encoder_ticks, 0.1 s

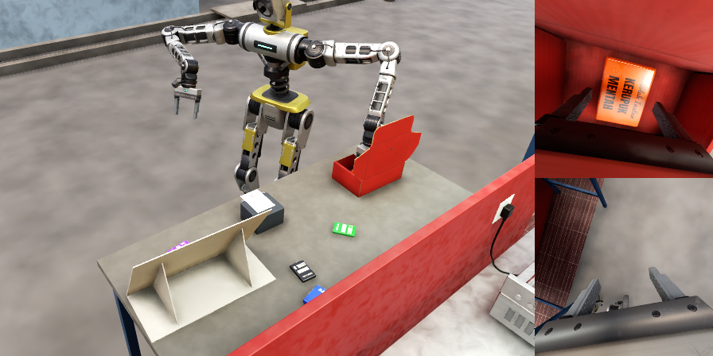R joints 72 65 -88 127 59 -70 53, 404 -220 140, 34 9 -94, 23 -97 -1, 85. L joints 52 110 -101 104 84 -39 67, 178 580 43, 4 10 -99, 93 -36 0, 106. Torso joints 463. Base. Camera 1717 1071 1117, -68 -44 -59, -56 83 3
2866,2788,1052,3497,2721,1246,2655,85,2643,3299,899,3228,3005,1605,2809,106,463,0,0,2048

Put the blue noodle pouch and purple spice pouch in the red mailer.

2859,2790,1051,3496,2683,1275,2642,85,2679,3379,975,3281,3070,1484,2741,106,462,0,0,2048
